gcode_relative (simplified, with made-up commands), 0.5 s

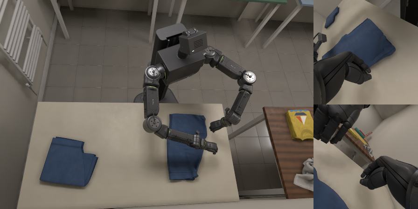R 621 2 72, 26 28 -93, 49 79 37, 2, tips 12 32 104, 17 46 105, 3 47 105, -10 47 102, -24 49 92. L 496 100 73, 8 25 -97, 29 92 26, 1, tips 12 -33 104, 18 -47 106, 4 -46 105, -11 -47 102, -23 -49 92. Base. Camera 649 -624 1445, -31 28 -91, 45 89 12

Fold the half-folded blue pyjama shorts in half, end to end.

T1 G91 G1 X-0.4 Y0.2 Z0.2 A0.0 B0.0 C0.0 S2.8
T2 G91 G1 X-0.3 Y0.2 Z0.2
M100 (base) 7.8 4.0 -4.7
